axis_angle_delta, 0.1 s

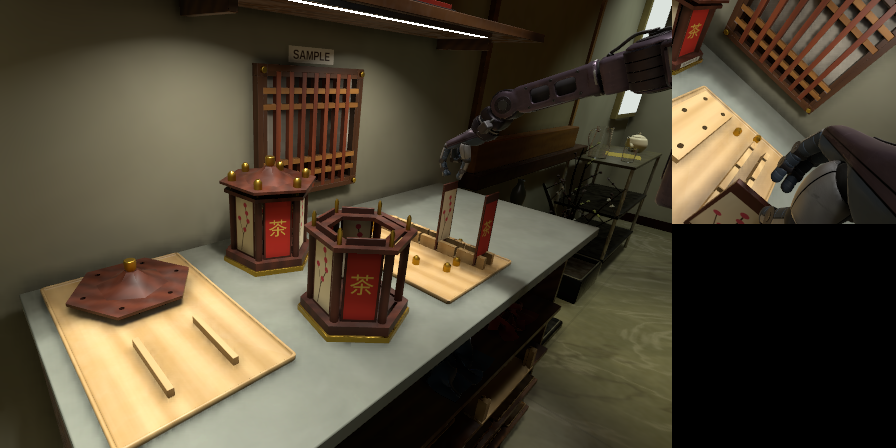R 648 -298 213, 0 0 -100, 98 21 0, 21, tips 13 23 105, 20 57 105, 6 56 106, -8 34 55, -18 33 50. Base. Camera -11 465 446, 78 -50 -37, -52 -85 6

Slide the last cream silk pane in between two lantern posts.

position: 0.1 0.1 -1.5; rotation: -0.80 0.51 0.30 0.1; gripper: 1.1; thumb: 0.0 0.7 -0.1; index: 0.0 -0.4 0.0; middle: 0.0 -0.4 -0.1; ring: 0.0 0.0 0.0; little: 0.1 0.0 -0.1
base: 0.0 0.0 0.0
